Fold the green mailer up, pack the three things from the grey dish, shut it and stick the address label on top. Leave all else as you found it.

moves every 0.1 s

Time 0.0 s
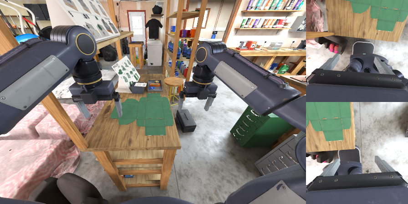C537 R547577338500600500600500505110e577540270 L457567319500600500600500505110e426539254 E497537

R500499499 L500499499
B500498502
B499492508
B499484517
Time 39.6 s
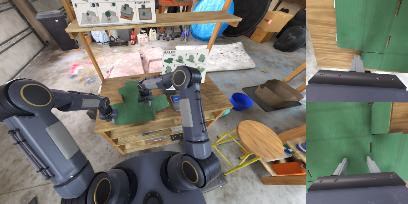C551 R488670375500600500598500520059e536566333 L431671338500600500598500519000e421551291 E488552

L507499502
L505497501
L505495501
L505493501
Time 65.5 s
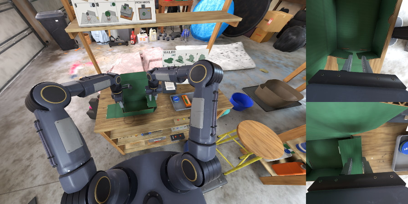C551 R503653378499600500598501520031e549557327 L445655365502600491520491403028e418565304 E488552

R500501499
R500502499500501500500 L500509499500500500496
R499503499499501506500 L501509499501500500500
R498504499498500512500 L502509499502501500490
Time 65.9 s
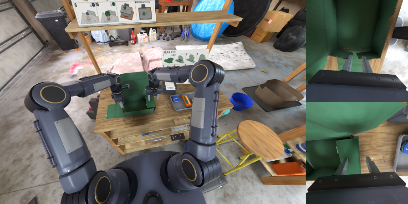C552 R503654378493600499598507519056e550557326 L445656365501600492521491402028e418565304 E488552

R497504499497500516500 L503510499
R495503498497500515500 L503509499
R492502497499500509500
R487502496
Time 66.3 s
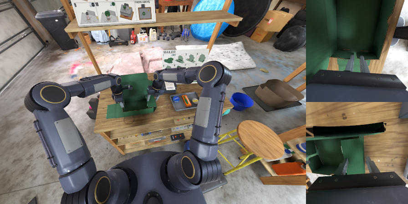C552 R500656377477597496595524519056e558560327 L445656365501600493520493402017e418564303 E488552

R484502496500500501500
R485502497
R491501498
hold
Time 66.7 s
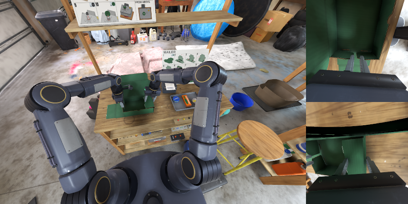C552 R495656376476597496595524518056e555560328 L445657365501600493520493402017e418564304 E488552

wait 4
R500500498
hold
R500500499 L501506498
hold
hold
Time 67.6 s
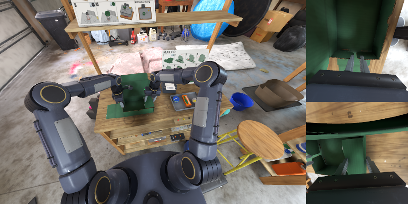C552 R495656376476597496595524518056e555560328 L446656365501600493520493402017e418564304 E488552

R500506499501500493497
R501512499502500487490
R501515499503500484500
R502516500503500485483
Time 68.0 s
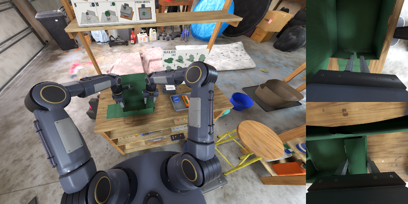C552 R496661376494600499598506519052e547560329 L446656365501600493520493402017e418564304 E488552

R503516500502500490500
R503516500501500496491
R502514499
R501510499
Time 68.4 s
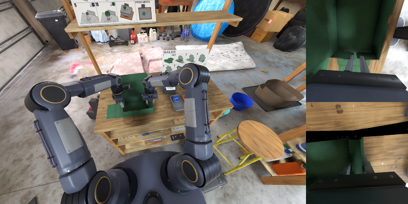C552 R497667376501600500598499519036e541563330 L446656365501600493520493402017e418564304 E488552

R501505499
hold
hold
hold
R503499500500500500491
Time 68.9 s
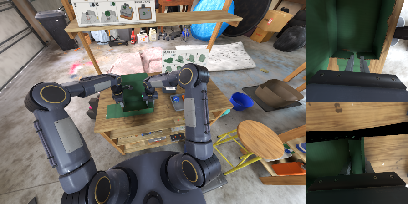C552 R497668376500600500598500519036e542563331 L446656365501600493520493402017e418564304 E488552

R505499500500500500490
R506498501500500500490
R506497501500500500467
R505497501
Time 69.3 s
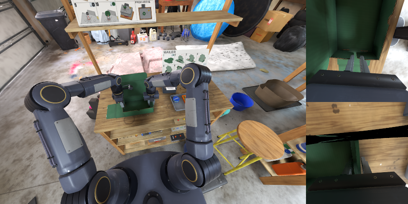C552 R499667376500600500598500519026e543563330 L446656365501600493520493402017e418564303 E488552

R504498500
hold
hold
hold
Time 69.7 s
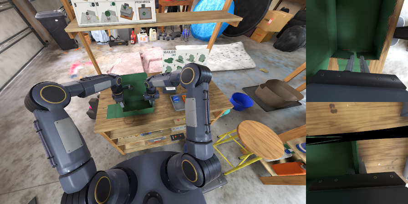C552 R500667377502600500598498519008e543563330 L446656365501600493520493402017e418564303 E488552

hold
hold
R499497499
hold
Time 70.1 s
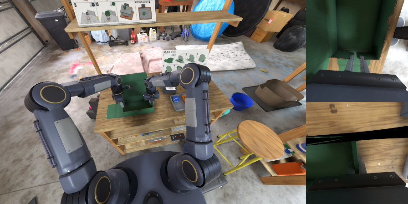C552 R500667377502600500598498519008e543562330 L446657365501600493520492402017e418564303 E488552

hold
hold
R499503499500500503505
R499508499
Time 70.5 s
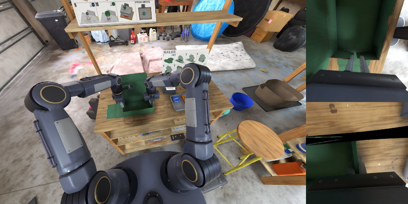C552 R500668377501600500598499519008e543563330 L446657365501600493520493402017e418564303 E488552

R499512499
R499513499
R499514499
hold
